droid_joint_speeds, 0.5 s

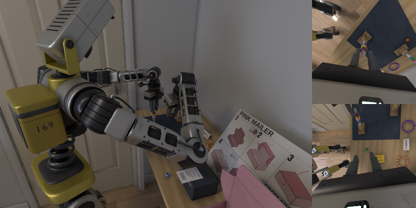R joints 49 36 -32 110 75 -103 158, 442 -136 224, 11 41 -91, 97 -26 0, 33. L joints 74 14 -71 79 -108 101 154, 488 37 161, 0 0 -100, 100 7 -1, 24. Torso joints 449. Base. Camera -157 -646 648, 63 65 -44, 72 -69 0

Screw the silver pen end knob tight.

[0.00, 0.00, 0.00, 0.00, 0.00, 0.00, 0.00, 0.70, -0.02, -0.01, 0.02, 0.01, -0.03, 0.02, 0.36, 0.78, 0.000, 0.000, 0.000, 0.000]
